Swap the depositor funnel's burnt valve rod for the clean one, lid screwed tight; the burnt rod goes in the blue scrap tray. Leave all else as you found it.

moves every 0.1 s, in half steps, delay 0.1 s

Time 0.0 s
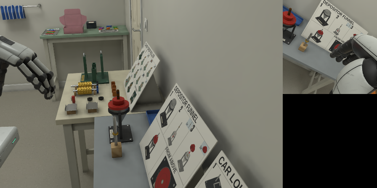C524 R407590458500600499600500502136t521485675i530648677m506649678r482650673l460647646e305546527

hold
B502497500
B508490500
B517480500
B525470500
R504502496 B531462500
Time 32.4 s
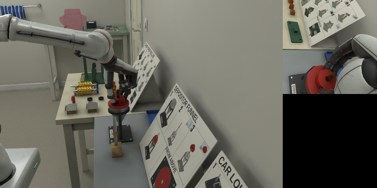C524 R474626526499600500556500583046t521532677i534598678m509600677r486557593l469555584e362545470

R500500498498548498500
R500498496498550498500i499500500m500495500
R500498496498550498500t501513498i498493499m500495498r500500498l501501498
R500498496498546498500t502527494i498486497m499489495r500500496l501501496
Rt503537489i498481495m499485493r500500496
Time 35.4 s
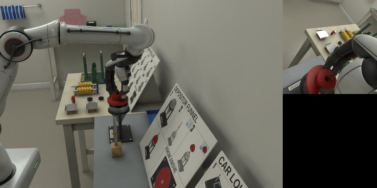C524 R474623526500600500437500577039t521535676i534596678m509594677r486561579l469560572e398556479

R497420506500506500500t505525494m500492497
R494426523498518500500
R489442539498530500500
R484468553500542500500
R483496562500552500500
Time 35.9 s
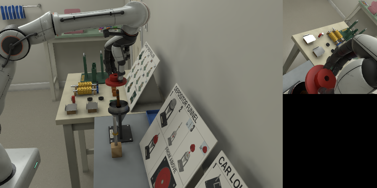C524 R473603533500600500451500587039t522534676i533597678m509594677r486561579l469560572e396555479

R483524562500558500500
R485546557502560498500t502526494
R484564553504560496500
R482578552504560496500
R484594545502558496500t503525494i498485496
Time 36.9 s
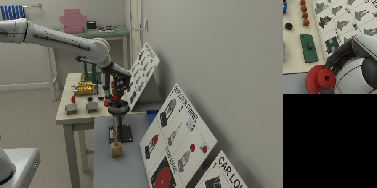C524 R466644559498600499551502586040t522535676i534597678m509594677r486561580l469560572e370546477

R494586500502520496500t503525493i498484496m500492497
R496560498
R498536496t501512498i499492499m500496499
R498518496t500499500i499500500m500500501
R500506498i500501500m500501500
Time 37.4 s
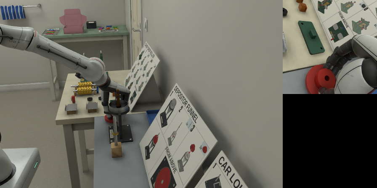C524 R465662560499600500561501579040t522535676i534598679m509595678r486561580l469560572e373547480

Rt500498500i500502500m500502500
Rt500499500i500502500m500502500
Rt500497500i500503500m500503500
Rt500492500i500508500m500510500r500499502l500500503
Rt500493500m500510500r500497509l501497507
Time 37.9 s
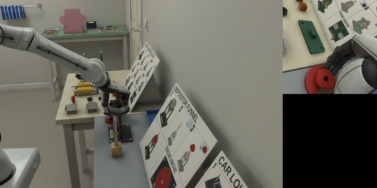C524 R465662560500600500561500579048t521531676i534601679m509598678r486561580l469560572e373547480

R498488496i500505499r500498506l502495507
R498476496500502500500t500499500r500499504l501497507
R501450492500504500500r500498505l500500504
R503424484500508500500t500503500i500499500m500498500r500499507l500500505
R508402469500512500500t500509500i500493500m500492500
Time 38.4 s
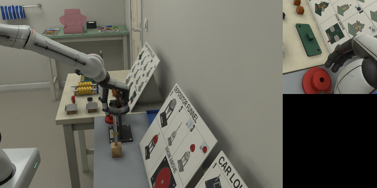C524 R465655559500600500562500578061t521525676i534608678m509607678r486557589l469556582e371547479

R511392457500516502500t500512500i500489500m500488500
R514392449498520502500t500511500i500489500m500487500
R517392442498522500500t500510500i500489500m500489499
R519394434498524500500t500507500i500496500m500494499
R520400426498524500500t500502500i500496500m500497500
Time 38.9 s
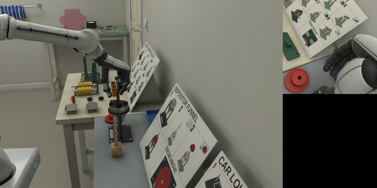C524 R469626547500600501575499566030t521540677i534593678m509591678r486557593l469555585e359545471

R520422422498524502500t500499500i499500500m501500500
R516448420496524502500t500502499i500498500m500498500r500500499l501500499
R511486433496520500500t500502500i500497500m500499500r500500501l501500500
R506522453498514500500t500502500i500499500r500500499l500500499
R504542476t500499500r500500501l500500501
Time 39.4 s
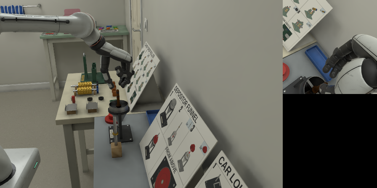C524 R474613528500600501587499549025t522543676i534590678m509589678r486557593l470555585e351545467

R501544490t500504500i500496500m500495500l501500500
R500532498l501500500
R498518500m500495500
Rt500504500i500495500m500495500
R500500498m500495500
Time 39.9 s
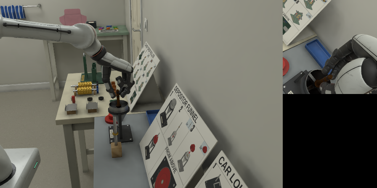C524 R474622526500600500588500548016t522547676i534586678m509584678r486557594l470555585e352545467

Rt500503500i500495500m500495500
Rt499504500i500495500m500495500
Ri500495500m500495500
Rt500504500i500495500m500495500
R498498498t500501500i500494500
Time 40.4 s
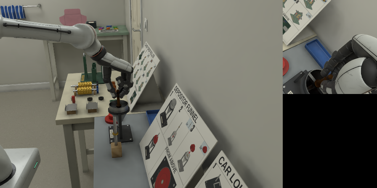C524 R474622526500600500588500548004t521552676i534579678m509576678r486557594l470555585e352545467

R498494498t501503499i499499499m500499499r500500499
R498484498t501507498i499498498m500499498r500501497l500501497
R500466498t501511497i499497498m500497498r500500496l501500496
R500446498t501509497r500500496l501500496
R498428498i499494498r500500496l501501496
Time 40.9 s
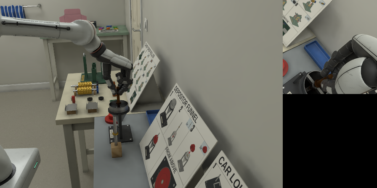C524 R474617526500600500588500548000t522555676i534578678m509574677r486557591l470556582e351545467

R500416500498502500500t500508498i498493498m500497499r500500496l501501496
R506412502496504498500r500501496
R521422506492510497500r499501496l500500497
R543438513485518493500i498493497r499501496l500500497
R566468521479524490500
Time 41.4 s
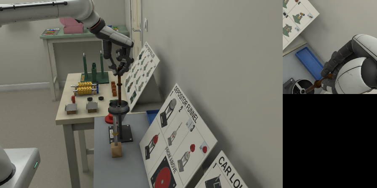C524 R477595527502600496591499542000t521555676i534578678m509572677r486558584l470557576e353545468

R585504529475526488500t501509497r500501497l500501497
R593536532475526486500
R591560533479524488500
R587574531481520490500r499502498l500502499
R581584527485516489500
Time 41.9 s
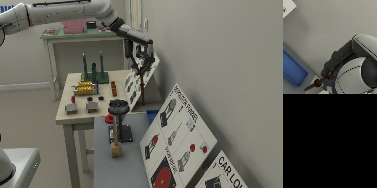C524 R501602534508596475598497520000t521555676i534578678m509572677r486559581l469558573e375548480

R570586524487514491500
R558584519489512493500
R543572514491508493500
R527552510494504495500
R510530505498502496500
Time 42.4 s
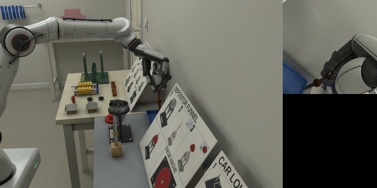C524 R517623540509593464599494509000t521555676i534578678m509572677r485560580l469560572e392557494

R502512500
hold
R500498498500500498500
hold
R498498498
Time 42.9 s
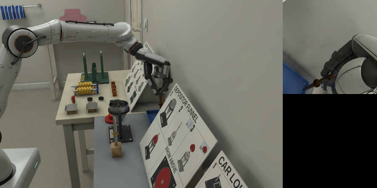C524 R518626540510592463599492509000t521555676i534578678m509572677r485560580l469560572e394558496

R498500496
R500506494
R501516492
R501528490
R500534494500500498500
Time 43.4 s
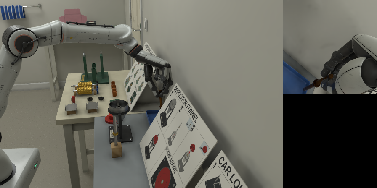C524 R518629539510592463599492509000t521555676i534578678m509572677r485560580l469560572e394558495

R496534504500502496500
R490530523501502490500
R483532542503502486500
R476538552503502482500
R476546552502502480500
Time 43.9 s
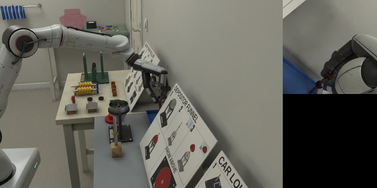C524 R517638544516592465599486508000t521555676i534578678m509572677r485560580l469560572e394559498

R478550548502498478500m500500501r500501499
R481552540502494478500
R483552532504492478500t499509497m500504503
R488548523505490482500
R491538515503490486500i498489497m501506504r500501500
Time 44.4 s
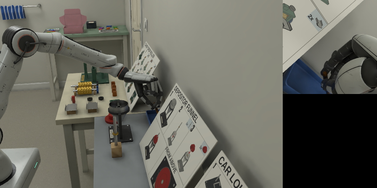C524 R512652558536588468593465510000t522555676i534581679m508568675r486561579l469560572e392560503

R493524509501494492500
R494512504502496496500t500505499i499494498m500502501
R498504500t500501500i499500499m499500500r500499500
Rt500499500i499501500m500501500
Rt500498500i499502500m500502500
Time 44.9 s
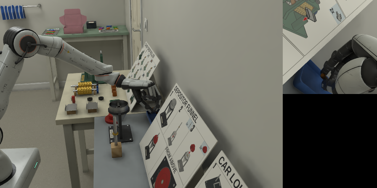C524 R512658560542586471591460514000t521555676i535581679m508569676r486561580l469560572e392561505

Rt500498500i500502500m500503500
Rt500494500i500504499m500510501r500499502l501498503
Rt500493500i500505499m501514501r500496505l500498504
Rt500495500i499503499m501512501r500498509l501497508
R496494500m501507501r500499506l500499505
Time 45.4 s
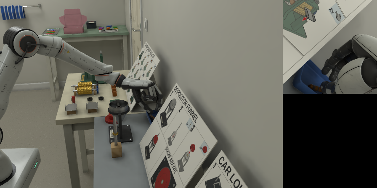C524 R512658560542586471591460514014t521548676i534586678m509582677r486557583l469558576e392561505

R492486503r500500504l500500504
R488468499500500502500m500501501r500500503l500500502
R485448489502498504500l501500502
R483430469505492510500t500497500i500503500m500503500r500500503l501500502
R479420444507488515500r500500503l501500502
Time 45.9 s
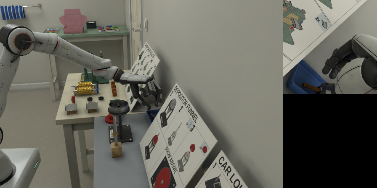C524 R509650559541587472591462515018t521547676i533587678m509586678r486557590l469557582e389558502

R476416424508486519500i500502500r500500503l500499502
R469424410508484521500
R464432405510484521500l500499501
R462442405510486519500
R461452411508488519500
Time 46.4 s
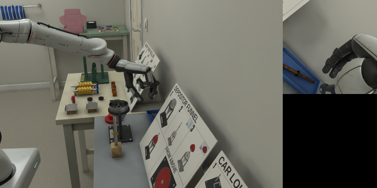C524 R501630537529594484593476526023t521544676i533589678m509589678r486557594l469556584e372547480

R459460413508488519500
R457462413508488519500
R455464411507488517500
R450470410507488517500
R446476406508488519500
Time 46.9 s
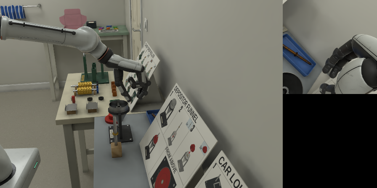C524 R490620514516598492593487536023t521544676i533589678m509589678r486557594l469556584e355545469

R444484406508488519500
R442498410507488517500
R448508424505488516500
R462514447503492514500
R477512470501496510500
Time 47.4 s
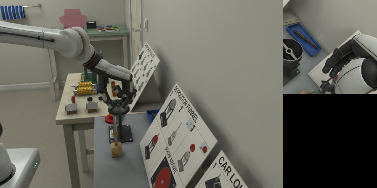C524 R475618491504600500589497545023t521544676i533589678m509589678r486557594l469556584e342546468

R487510485
R494504495500500504500
R498502498
hold
hold
